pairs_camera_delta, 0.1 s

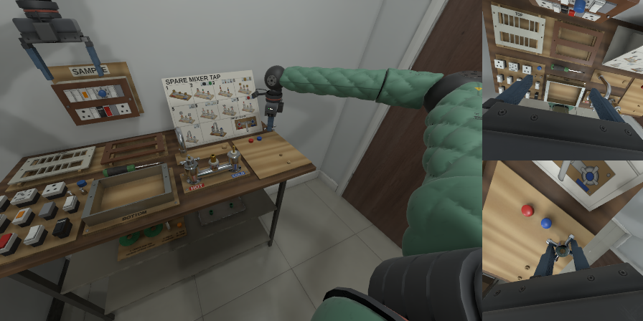R 135 -158 811, 0 78 63, 28 -60 75, 32. L -472 -249 498, 0 78 62, 92 -24 31, 110. Base. Head -23 38. Camera 1293, 0 -78 -62

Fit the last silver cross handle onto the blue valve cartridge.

R: position x=-29 y=+10 z=-46 rotation rx=+0.0 ry=+0.8 rz=+0.6 grip=-11 | L: position x=-1 y=+0 z=+0 rotation rx=+0.1 ry=+0.0 rz=-0.1 | base forward=+0 left=+0 turn_left=+0.0
